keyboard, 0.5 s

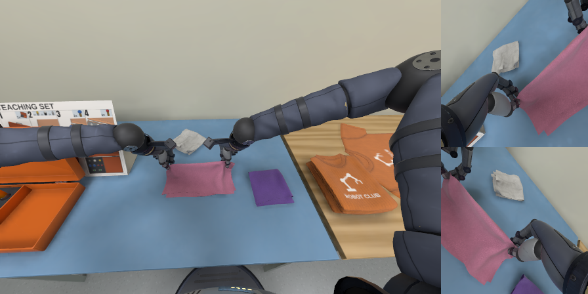R 24 465 361, 2 98 -19, -34 19 92, 0, tips 15 39 125, 24 51 126, 6 51 127, -10 43 56, -22 42 51. L -205 465 347, 1 98 -18, -15 -18 -97, 0, tips 15 -43 122, 23 -58 125, 6 -56 124, -10 -43 56, -22 -42 51. Base. Head -3 46. Camera 532, 0 72 70, 100 0 0

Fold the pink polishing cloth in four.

R> a3 f36 w37 i4 q3 j1 L> a2 f37 w36 i3 e1
